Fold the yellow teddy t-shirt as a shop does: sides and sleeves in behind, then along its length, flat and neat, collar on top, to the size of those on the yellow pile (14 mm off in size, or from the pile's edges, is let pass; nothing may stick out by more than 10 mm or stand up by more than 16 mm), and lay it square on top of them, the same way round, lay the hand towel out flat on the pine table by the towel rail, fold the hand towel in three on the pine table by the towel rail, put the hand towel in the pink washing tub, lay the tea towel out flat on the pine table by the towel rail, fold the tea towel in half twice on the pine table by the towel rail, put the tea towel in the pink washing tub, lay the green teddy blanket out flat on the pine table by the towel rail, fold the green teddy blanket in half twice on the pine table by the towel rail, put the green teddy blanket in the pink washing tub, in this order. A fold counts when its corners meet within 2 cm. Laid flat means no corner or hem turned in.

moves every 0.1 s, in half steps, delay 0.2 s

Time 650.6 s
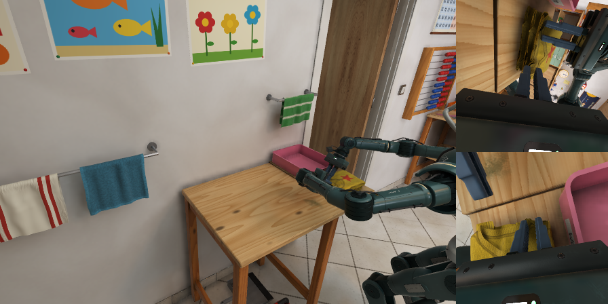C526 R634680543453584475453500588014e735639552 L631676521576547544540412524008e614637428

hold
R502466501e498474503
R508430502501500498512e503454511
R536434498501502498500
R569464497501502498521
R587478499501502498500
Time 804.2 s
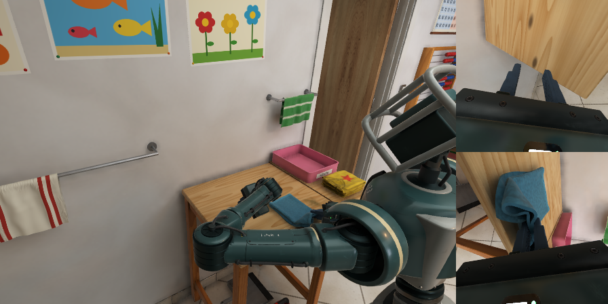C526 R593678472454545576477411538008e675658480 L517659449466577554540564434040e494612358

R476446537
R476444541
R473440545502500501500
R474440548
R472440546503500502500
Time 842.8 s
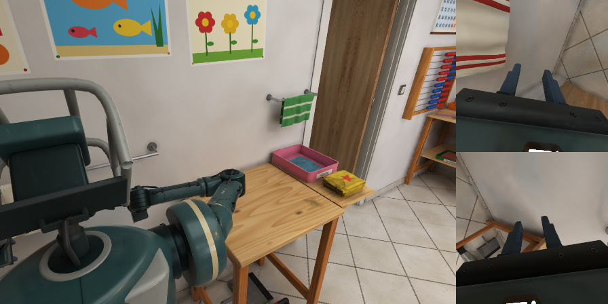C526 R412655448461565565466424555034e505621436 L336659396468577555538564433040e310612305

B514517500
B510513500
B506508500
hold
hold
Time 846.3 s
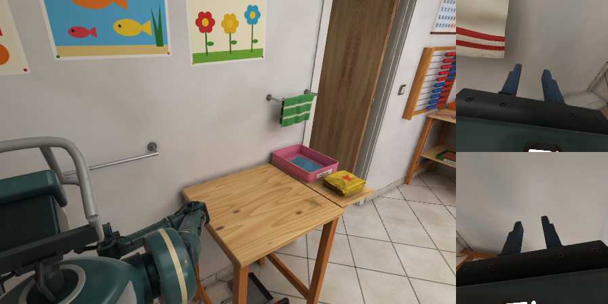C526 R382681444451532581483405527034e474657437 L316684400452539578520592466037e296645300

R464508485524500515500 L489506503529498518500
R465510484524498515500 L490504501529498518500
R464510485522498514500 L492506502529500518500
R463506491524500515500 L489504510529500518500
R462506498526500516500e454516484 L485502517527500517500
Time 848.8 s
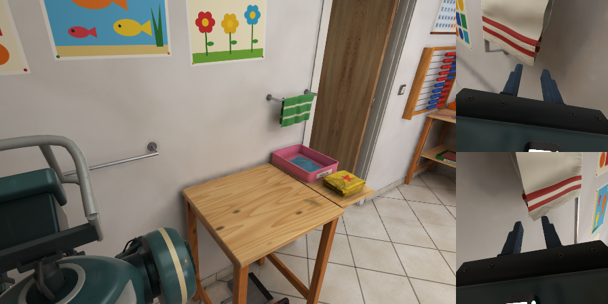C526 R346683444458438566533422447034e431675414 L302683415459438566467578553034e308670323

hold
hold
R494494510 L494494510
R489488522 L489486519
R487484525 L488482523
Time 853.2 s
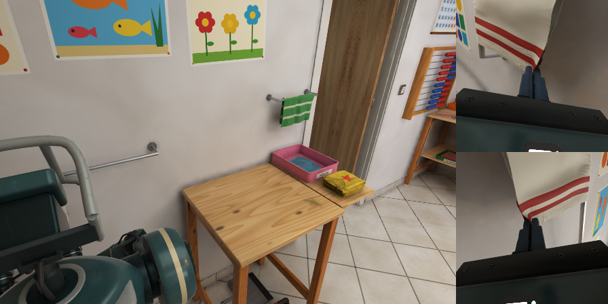C526 R340674454459436565534423446002e426670415 L297674424460436565466577555002e308666329

hold
hold
hold
hold
hold
hold
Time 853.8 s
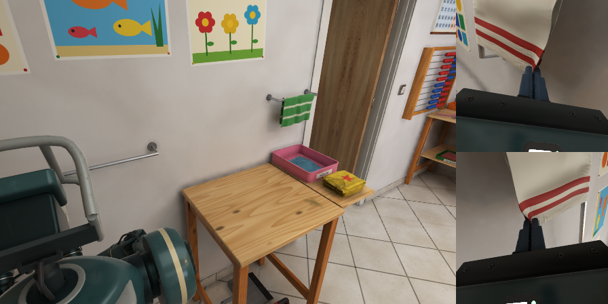C526 R340674454459436565534423446002e426670415 L297674424460436565466577555002e308666329

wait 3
R511492481497500498500 L511492481498500499500
R525482463495500497500 L523484462495500497500
R530476455495500497500 L526478453493500496500
R529474457495500497500 L526474457495500497500
R527458460490500494500 L524458461491500495500
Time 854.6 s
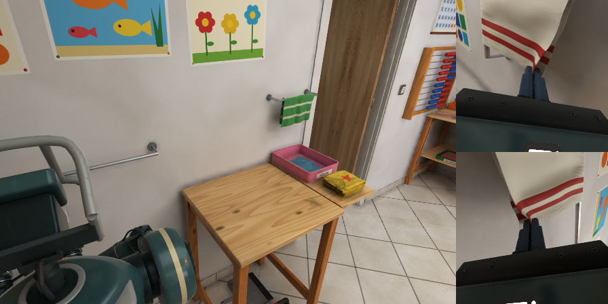C526 R344671448458439567533421448002e432668420 L301671418458439567467579552002e304664322

R525438463485502491500e529462537 L523440462486500492500e473454448
R523428462483502490500e524456533 L522428464483502490500
R522428464483500490500e521460527 L522428464483502490500
R522428464483500490500e519464523 L524430465485500491500
R521426466483500490500e512466519 L523428467483500490500
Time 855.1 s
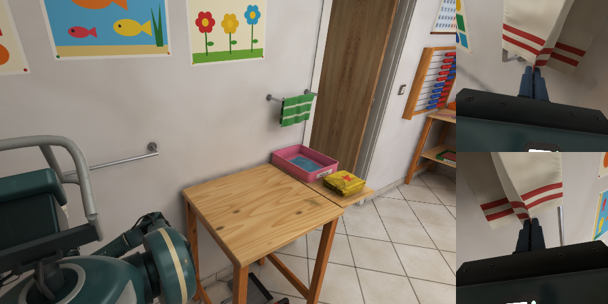C526 R350657438454450574526413458002e439661428 L306657409454450574474587542002e299655310

R514422478481500489500e507462516 L514422478480500487500
R506416490478500486500e502458513 L505414489476500485500
R503414495474502484500e495452511 L503412495477500484500
R503414495475500483500e490448508 L503414495475500483500
R502412492475500483500 L503414495474500484500
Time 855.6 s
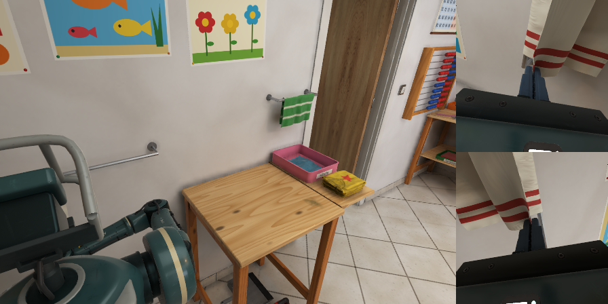C526 R354636432449471581516404475002e442651433 L310636403449471581484596525002e296642298

R504412493474500484500 L504412493474500484500
R504414493474500484500 L504414493473500483500
R503416495474500484500 L505416496474500482500
R500420500474502484500 L502422501474500482500
R497424505474502484500 L498428503473500483500e506440525
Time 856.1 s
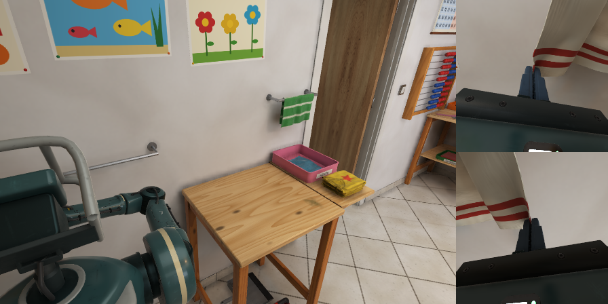C526 R355612430447498585501400498002e437637433 L311613401447498585498600502002e296628295

R496426507474500484500 L497430505474500484500
R496426507474500484500 L499428506475500483500
R497428505474500484500 L498430508474500482500
R497428505474500484500 L497428505474500484500
R497426505474500484500 L497428505474500484500
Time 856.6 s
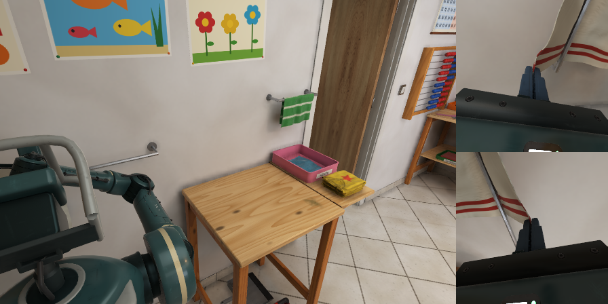C526 R354589431449529581484404525002e428618427 L310591402449529581516596475002e298610306

R497430505476500485500e491418462 L500432504476500485500
R499458502486500492500e500444477 L501460503485500491500
Re502478492 L500486500
R499500502
hold
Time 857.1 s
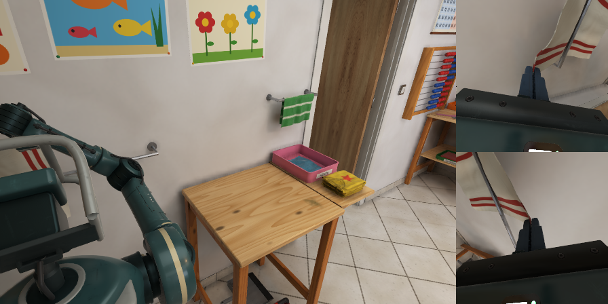C526 R354576432453547575475412540002e425603419 L310578403453547575525588460002e303599314

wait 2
R500500500
hold
R500498500 L500498500
R500488500e499486497 L500488500e502486497
R500472500e499472497 L500472500e502470497
R501458498e499458497 L500458500e502460501
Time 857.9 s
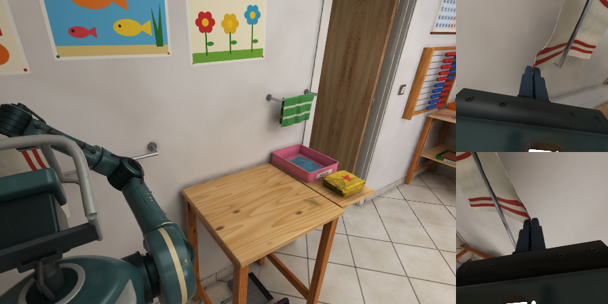C526 R354576432453547575475412540002e426603420 L310578403453547575525588460002e303599314

R501452498e498452496 L502452501e502456504
R500454500e498454496 L500454500e501458503
R500460500e498458499 L500460500e500460500
R500460500e500460500 L500462500e498462499
R500460500e500458500 L500460500e500460500
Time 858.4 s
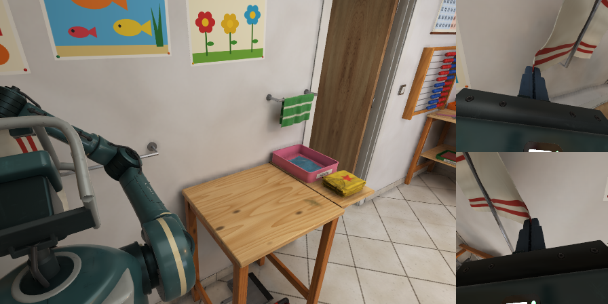C526 R354565432453547575475412540002e425593419 L310567403453547575525588460002e304589315

R500462500e500460500 L500460500e498460499
R500466500e499464502 L500464500e498462496
R502476501e500472504 L500476500e496470495
hold
R499500502
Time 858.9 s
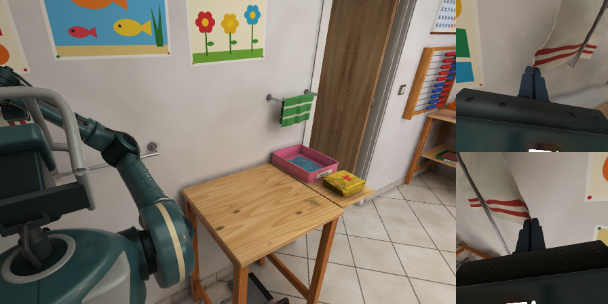C526 R354554432453547575475412539002e426581419 L310556403453547575525588460002e304577314

hold
hold
hold
hold
hold
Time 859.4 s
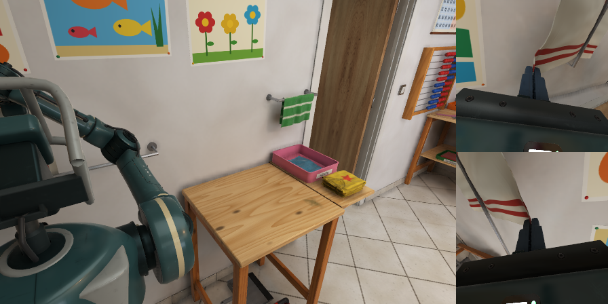C526 R354554432453547575475412540002e426581419 L310555403453547575525588460002e303577314

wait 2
B499500500
B492500500
B479500500
B465500500
R505494491500500500500 B453500500
B445500501
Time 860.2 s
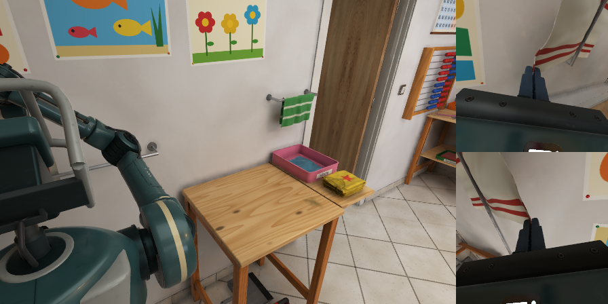C526 R356554428453547575475412540002e428581416 L312556399453547575525588460002e305577311

B439500501
B438499501
B440499500
B445500500
B453500500
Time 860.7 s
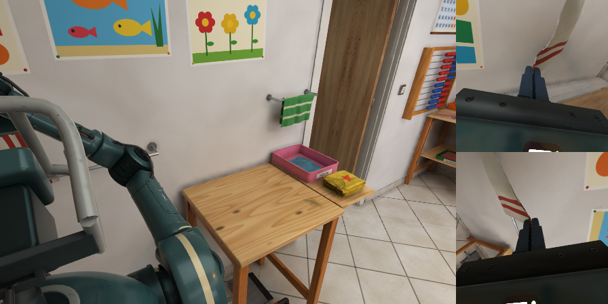C526 R373553401453547575475412540002e443580391 L329555372453547575525588460002e321577285

B464500501
B477500500
hold
hold
B502498501
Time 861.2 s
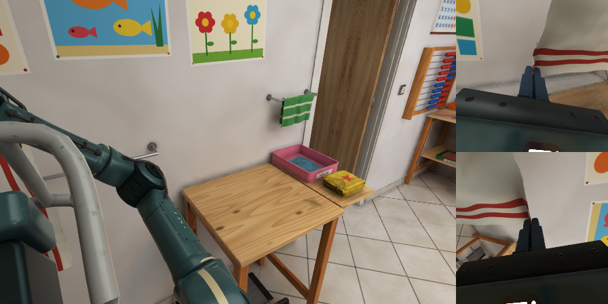C526 R384553383453547575475412540002e455580371 L340555354453547575525589461002e333577266

B500495500
B499493500
B499491500
B499489500
B500488500
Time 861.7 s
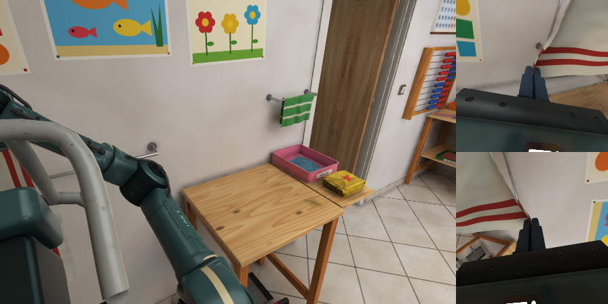C526 R385553385453547575475412540002e456580372 L341555356453547575525588460002e334577267

B500486500
B500484500
B499482500
B499481500
B500479500
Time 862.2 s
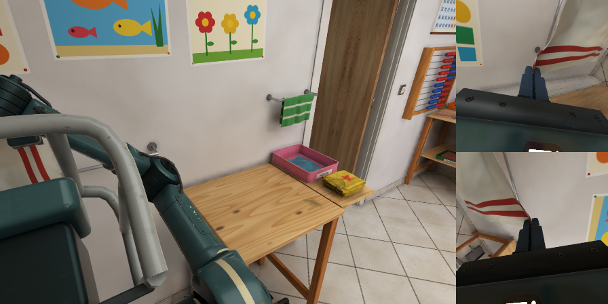C526 R391554389453547575475412540002e462580376 L347555360453547575525588460002e341577270

B500478500
B500476500
B500474499
B500473499
B499472500
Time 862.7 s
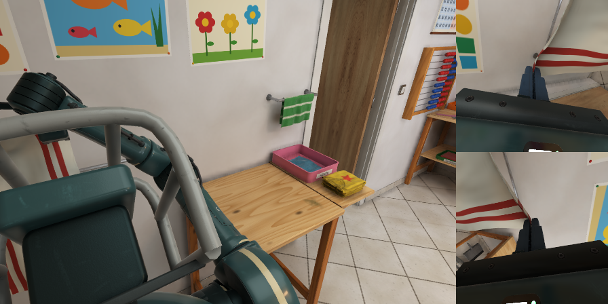C526 R401554395453547575475412540002e472580382 L358555366453547575525588460002e350577276

B499470500
B500468500
B500467500
B500466500
B500466500
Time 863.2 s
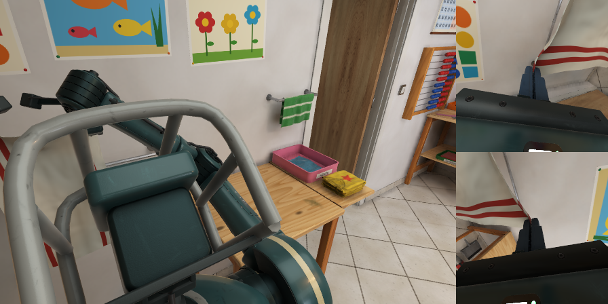C526 R416554403453547575475412540002e486580390 L372555374453547575525588460002e364577284

B500465500
B499463499
B499462499
B499462500
B500461500
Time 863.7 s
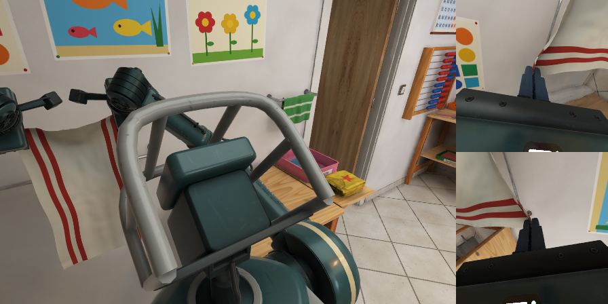C526 R434554415453547575475412540002e506580402 L390555386453547575525588460002e384577296

B500460500
B500460500
B499460500
B499459499
B500459499
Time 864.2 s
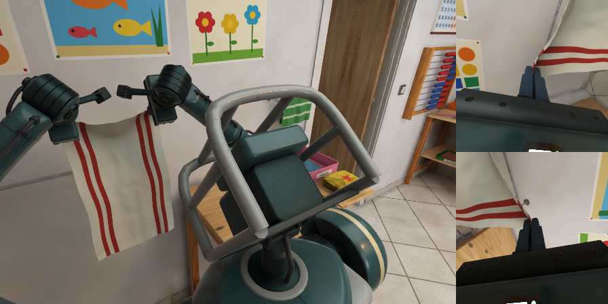C526 R451554425453547575475412540002e520580410 L407555396453547575525588460002e398577305

B500459500
B500459500
B499459500
B499459499
B500459500
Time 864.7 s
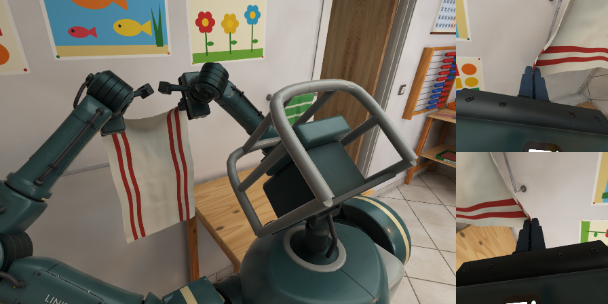C526 R472554437453547575475412540002e543580424 L428555408453547575525588460002e421577319

B500459500
B500460500
B499460499
B499461499
B500461500
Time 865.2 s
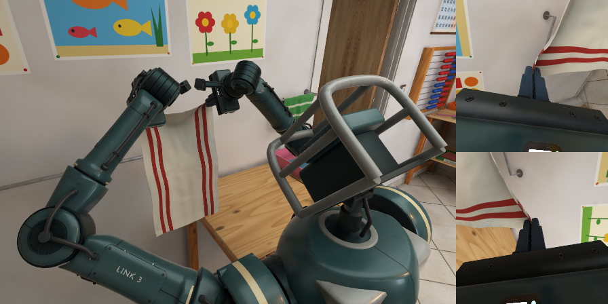C526 R489554447453547575475412540002e559580433 L445555419453547575525588460002e436577328

B500462500
B500463500
B499464500
B500465500
B500466500
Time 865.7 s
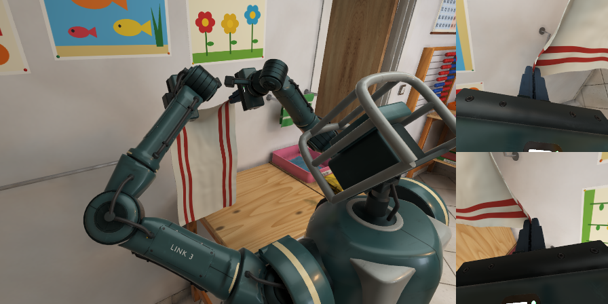C526 R507554458453547575475412540002e577580444 L463555429453547575525588460002e454577339

B500467499
B499468499
B499470500
B500471500
B500472500
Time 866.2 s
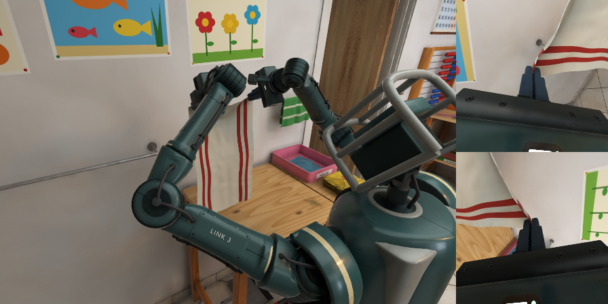C526 R522554467454547575475412540002e593580453 L478555438453547575525588460002e470577348

B500474500
B500476500
B500477500
B499478500
B499480500
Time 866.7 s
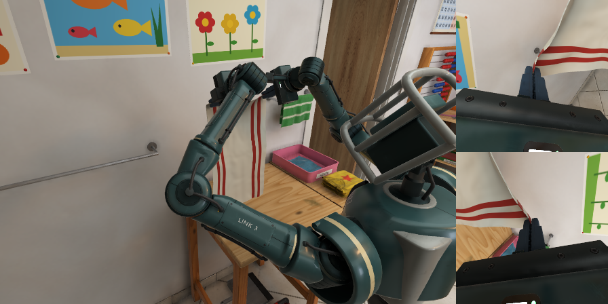C526 R534554474453547575475412540002e605580460 L490555446453547575525588460002e482577356

B500482499
B500484500
B500485500
B500487500
B500489500
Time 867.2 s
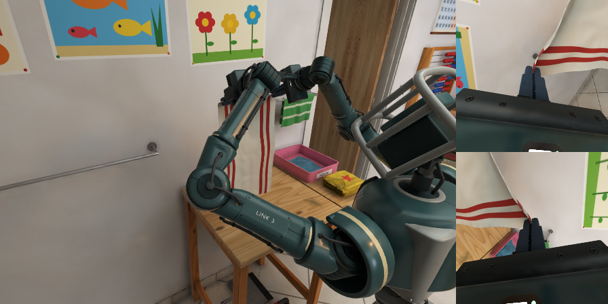C526 R543554480454547575475412540002e614580466 L499555451453547575525588460002e491577361

B500491500
B500493500
B500495500
B500497500
hold
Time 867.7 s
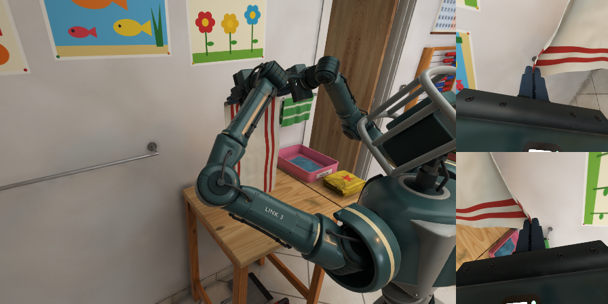C526 R548554482454547575475412540002e619580469 L504555454453547575525588460002e497577364

hold
hold
hold
hold
hold
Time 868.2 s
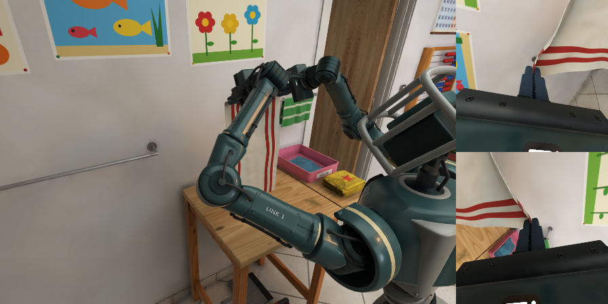C526 R548554482454547575475412540002e620580469 L504555454454547575525588460002e497577365

hold
hold
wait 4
R497510528505500503500 L496508530505500503500
R493518559509500505500 L493518559509500505500
R491524574510500506500 L492524575510500506500
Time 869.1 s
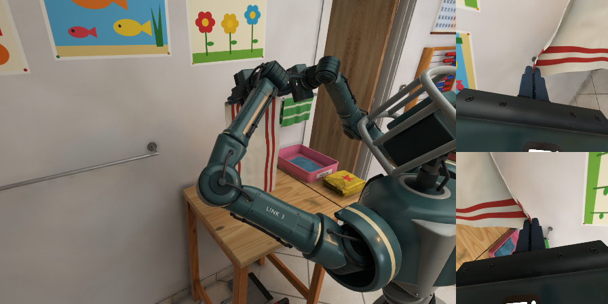C526 R548554484453545576476411539002e620582470 L504556455453545576524589462002e497577366

R492522572510500506500 L492522572510500506500
R492520568510498506500 L492520568510500506500
R492520568510498506500 L491520569512500507500
R493522570510500506500 L490522571512500507500
R493522570512500507500 L491522569510500506500e506512532
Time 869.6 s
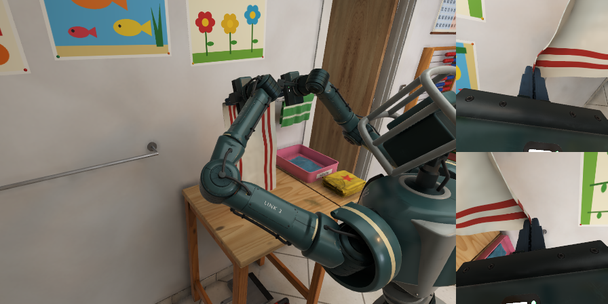C526 R546559501451537579481407531002e625589476 L501561473451537579519593469002e497580374

R492520568512500507500 L492520568512500507500
R492520568510500506500 L492520568512500507500
R492520568510500506500 L491522569510500506500
R491522569511500509500 L491522569510500506500
R491524569511500509500 L491524569512500507500
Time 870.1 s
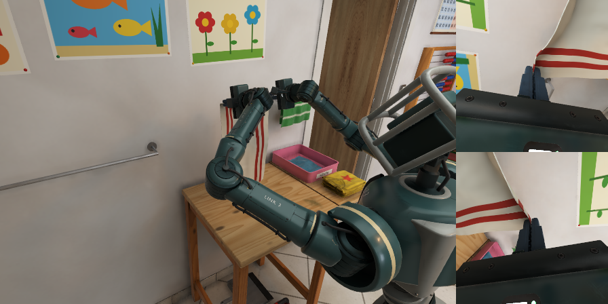C526 R544565520449526582486403522002e630597481 L499567492449525582513597479002e500584384

R490528571510500506500 L488528570512502507500
R487528569510498506500 L487530569510502506500
R487528569510498506500 L487528569510500506500
R488528570510500506500 L489528568510500506500e529514545
R488528570510500506500 L489528568510500506500
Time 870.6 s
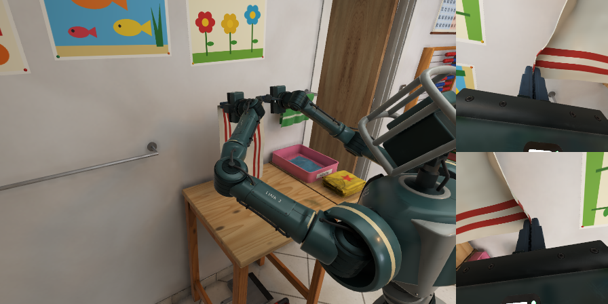C526 R540572539448514584493401512002e632604483 L496574511448515584508599488002e504590396

R488528567510500506500 L488526567510500506500
R487528564510500506500 L489528565510500506500
R490522548509500505500 L492522549509500505500
R492514528 L494514529
R494508517503500502500 L494508517503500502500
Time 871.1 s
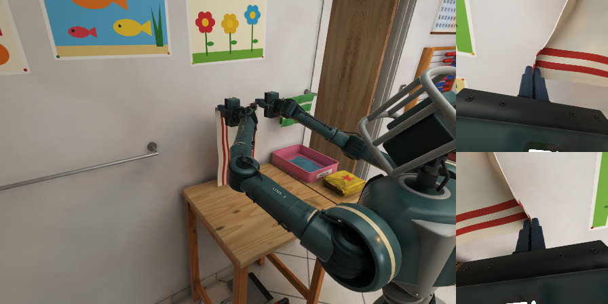C526 R537580558448504585498400503002e629608482 L493582529448504585502600496002e514595409

R495506516503500502500 L492508516503500502500
R494510517 L493512519
R494510517502500501500 L494510517503498502500
R498504511 L498504511
R500500504502500501500
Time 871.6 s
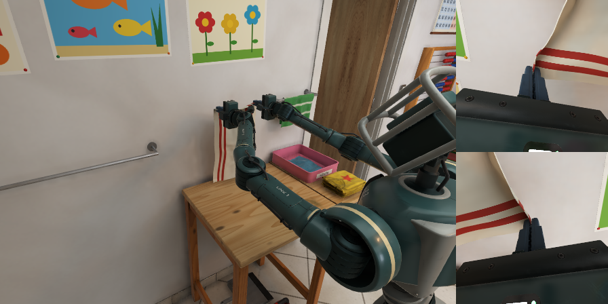C526 R536583563447501585499400501002e625607480 L491585535448500585500600500002e520599415

hold
hold
hold
hold
hold
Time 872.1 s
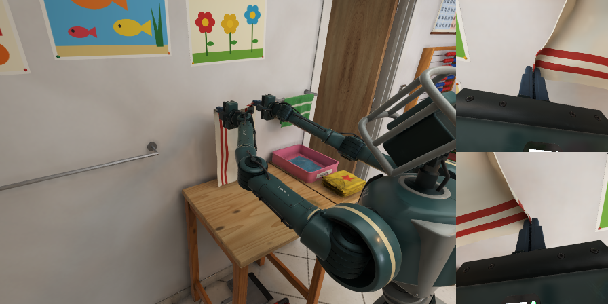C526 R536583564447500585500400500002e625607479 L491585536447500585500600500002e521599416

hold
hold
hold
hold
hold
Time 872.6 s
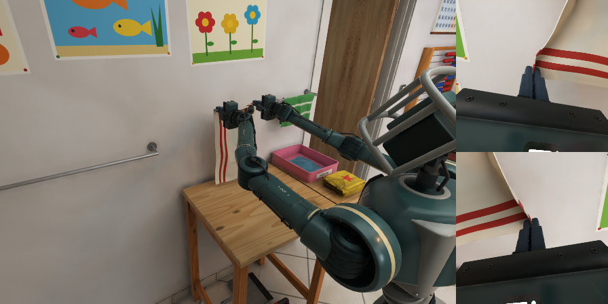C526 R535583564447500585500400500002e625607479 L491585536447500585500600500002e521599415

hold
hold
hold
hold
hold
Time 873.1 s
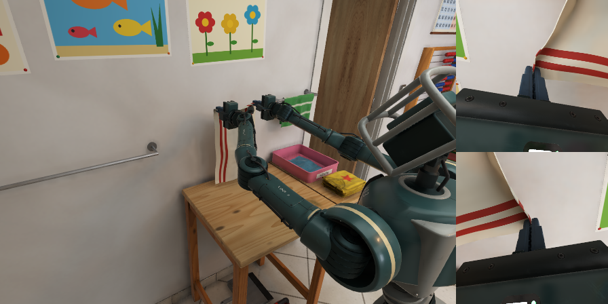C526 R536583564447500585500400500002e625607479 L491585536447500585500600500002e521599415

hold
hold
R501512498 L501512498
R502526497 L502526497
R502532497 L501532498
R502532497 L502530497
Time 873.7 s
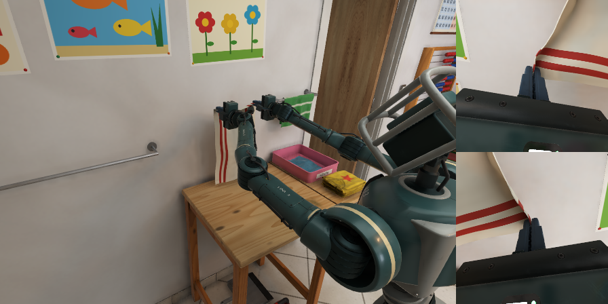C526 R536584564447500585500400500002e625608480 L491586536447500585500600500002e520599415

R507534488498500499500 L508534486498500499500
R513540478497500498500 L513540478497500498500
R517542473497500498500 L515542474497500498500
R518544471497500498500e537534513 L517544473495500497500
R523552465495500497500 L522550464493500496500e470516473
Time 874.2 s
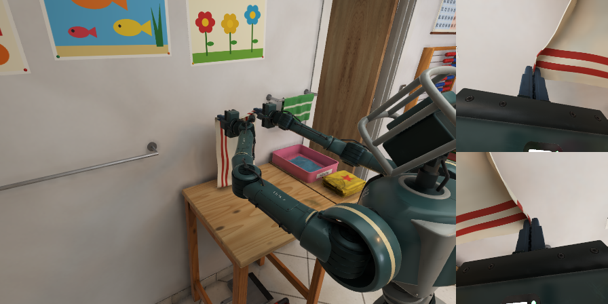C526 R537593561447502585499400501002e630616482 L493595533447501585500600499002e516604412

R530560455493500496500 L527560455493500496500e465520465
R530564450491500495500 L529564452493500496500e468520464
R530562450491500495500 L530564450492500493500
R530566450491500495500 L530564450491500495500
R532564451491500495500 L530564450491500495500
